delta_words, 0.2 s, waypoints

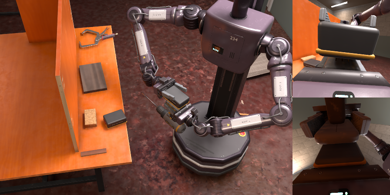R 170 1126 1073, 66 -22 -71, 74 3 68, 74. L 144 1215 1098, -67 -12 74, 74 0 67, 62. Camera 1423, 1 73 68, 100 -1 0

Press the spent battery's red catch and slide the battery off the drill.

R left 10 down 9 away 11 tipnear 2 ccw 1 tipright 1 close 10 L up 2 tipaway 0 close 10
